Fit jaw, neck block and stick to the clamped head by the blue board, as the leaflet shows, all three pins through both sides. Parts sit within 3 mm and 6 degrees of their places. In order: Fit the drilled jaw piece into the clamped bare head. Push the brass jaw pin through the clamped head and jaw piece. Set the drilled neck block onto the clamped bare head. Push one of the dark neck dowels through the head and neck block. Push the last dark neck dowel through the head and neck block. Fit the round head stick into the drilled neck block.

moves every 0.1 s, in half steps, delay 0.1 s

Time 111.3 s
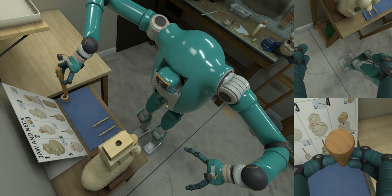C554 R424660377439571464449500586015t500482629i512513630m488514631e462595468 L579664284445580525493466594126t500575645i512426647m488426647e675639302

R567438444502486500500e495472460
R565438444500486498500e496470458
R565438444500486498500e498472455
R565440444502486500500e497474451
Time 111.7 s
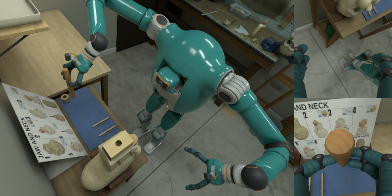C554 R439646365444571458440500580014t500482629i512513630m488514631e460590460 L579664284445580525493466594126t500575645i512426647m488426647e675639302

R565438442500486500500e501470449
R567442444500486498500
R567438444500486500500
R565440444502486500500
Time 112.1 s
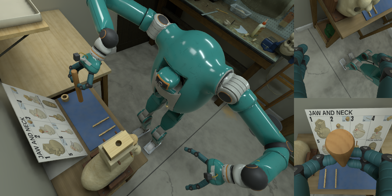C554 R453633352449572453432500573014t500482629i512513630m488514631e460584449 L579664284445580525493466594126t500575645i512426647m488426647e675639302

R565440442502486498500i500489494m500484490
R567440442500486498500
R566444440500486500500e522464435
R567448435500484500500
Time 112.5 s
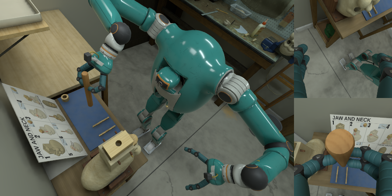C554 R468620339455573448425500566014t500482629i512513630m488514631e462578436 L579664284445580525493466594126t500575645i512426647m488426647e675639302

R568456429500484500500
R567466425500486500500
R564472422498486500500
R561480418498484500500
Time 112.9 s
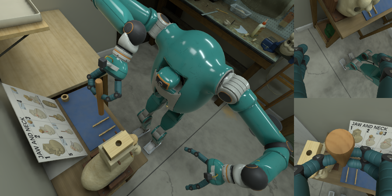C554 R483610323461573444418499557014t500482629i512513630m488514631e468572420 L579664284445580525493466594126t500575645i512426647m488426647e675639302

R559490417498484500500e539494428
R555500418496486501500
R546504430496488501500
R533506445498492500500
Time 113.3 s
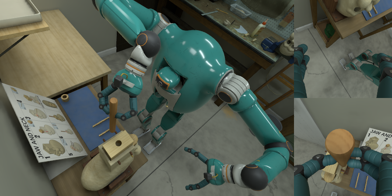C554 R495607305467572439412500547014t500482629i512513630m488514631e476571403 L579664284445580525493466594126t500575645i512426647m488426647e675639302

R521504465498494500500
R512502481
R505500493498498500500
hold
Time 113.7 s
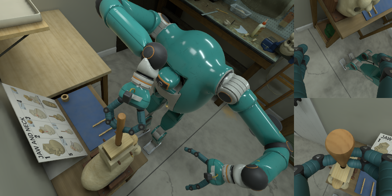C554 R501608296470571437410500543014t500482629i512513630m488514631e481572396 L579664284445580525493466594126t500575645i512426647m488426647e675639302

hold
hold
hold
R500502500502500502500
R502506502504500501500
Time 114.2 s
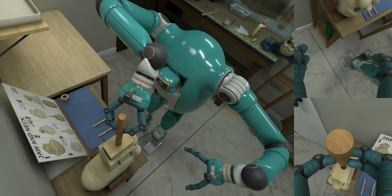C554 R501608296470571436410500543014t500482629i512513630m488514631e481573396 L579664284445580525493466594126t500575645i512426647m488426647e675639302

R505510503504498501500
R504510501504498501500
R502510502504500501500
R502510502
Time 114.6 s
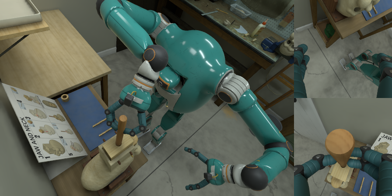C554 R501610296469573439409497542014t500482629i512513630m488514631e481573395 L579664284445580525493466594126t500575645i512426647m488426647e675639302

R502510500
R500512500
R500512500
R500510500
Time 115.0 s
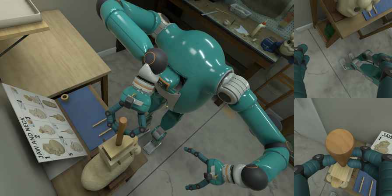C554 R502613296469573439409497542014t500482629i512513630m488514631e481574395 L579664284445580525493466594126t500575645i512426647m488426647e675639302

R500510500
R500510500
R500510500
R500510500t500514493i500490495m500484489
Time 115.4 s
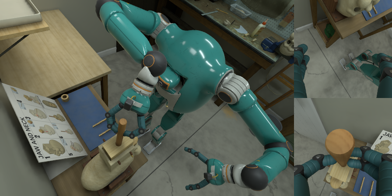C554 R501615296469573439409497542014t500482629i512513630m488514631e481575394 L579664284445580525493466594126t500575645i512426647m488426647e675639302

R500510502
R500512502
R500512500
R500510500
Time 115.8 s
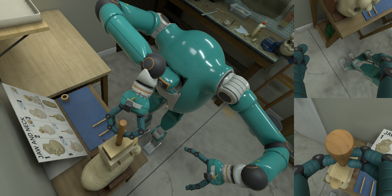C554 R501617296469573439409497542014t500482629i512513630m488514631e480576394 L579664284445580525493466594126t500575645i512426647m488426647e675639302

R500510500
R500510500
R500510500
R500514500
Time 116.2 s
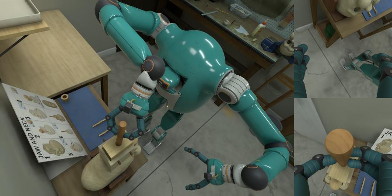C554 R501619296469573439409497542014t500482629i512513630m488514631e480577394 L579664284445580525493466594126t500575645i512426647m488426647e675639302

R500500500
hold
hold
hold
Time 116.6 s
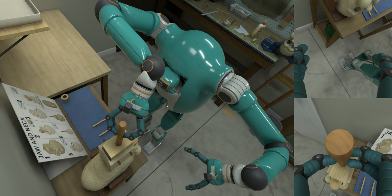C554 R501619296469573439409497542014t500482629i512513630m488515630e480577394 L579665284445580525493466594126t500575645i512426647m488426647e675639302

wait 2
Rt500510495i500493497m500488493
Rt500503499i500498499m500496498
Rt500499500i500501500m500501500
Rt500497500i500502500m500502500
Rt500496500i500503500m500504500
Rt500495500i500505499m500505500
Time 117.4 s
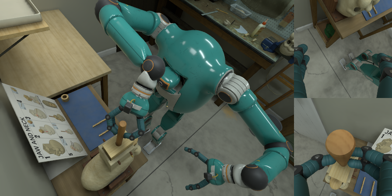C554 R502619296469573439409497542018t500480629i512515631m488516630e480577394 L579664284445580525493466594126t500575645i512426647m488426647e675639302

Rt500488500i500514500m500513500
Rt500486505i500521508m500520508
Rt500484513i500522515m500522515
Rt500488514
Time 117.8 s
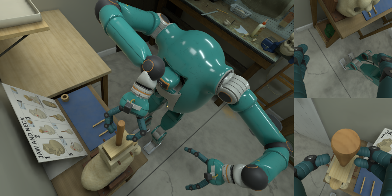C554 R502619296469573439409497542047t500467632i512531635m488532636e480577394 L579664284445580525493466594126t500575645i512426647m488426647e675639302

Ri500508507
Ri500502502
hold
Rt500500499
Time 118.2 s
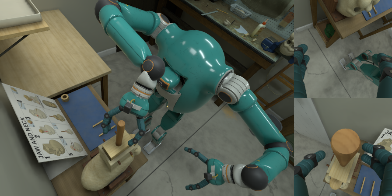C554 R501619296469573439409497542069t500457645i512543645m488543645e480577394 L579664284445580525493466594126t500575645i512426647m488426647e675639302

Rt500499499
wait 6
R501496504
R504492509
R512484524
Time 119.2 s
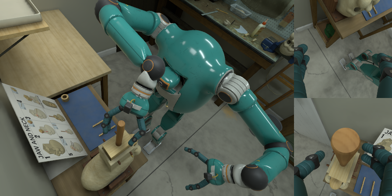C554 R502619296469573439409497542070t500456644i512543645m488543646e480576394 L579664284445580525493466594126t500575645i512426647m488426647e675639302

R520478543
R529466563
R533460574
R534460576
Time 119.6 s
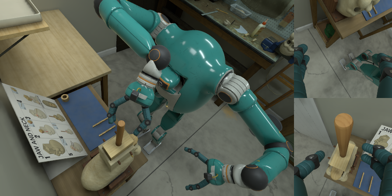C554 R506613305469573439409497542070t500456644i512543645m488543646e478572399 L579664284445580525493466594126t500575645i512426647m488426647e675639302

R531464571
R525470556
R520478543
R513486528
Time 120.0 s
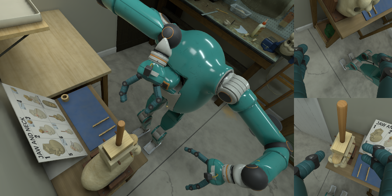C554 R513606320469573439409497542070t500456644i512543645m488543646e478566407 L579664284445580525493466594126t500575645i512426647m488426647e675639302

R506492515
R503496505
hold
hold
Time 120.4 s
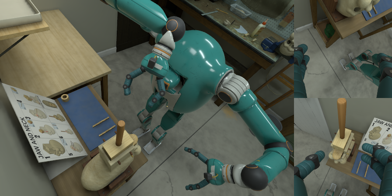C554 R515604324469573439409497542070t500456644i512543645m488543646e478564409 L579664284445580525493466594126t500575645i512426647m488426647e675639302

hold
hold
hold
hold
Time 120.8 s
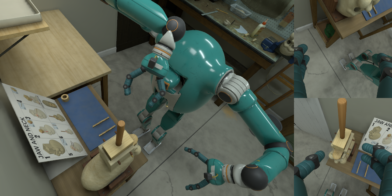C554 R515604324469573439409497542070t500456644i512543645m488543646e478564409 L579664284445580525493466594126t500575645i512426647m488426647e675639302

hold
hold
hold
hold
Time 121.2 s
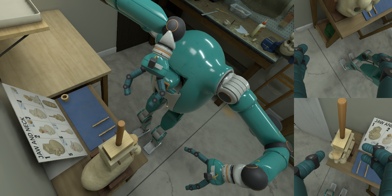C554 R515604324469573439409497542070t500456644i512543645m488543646e478564409 L579664284445580525493466594126t500575645i512426647m488426647e675639302

done
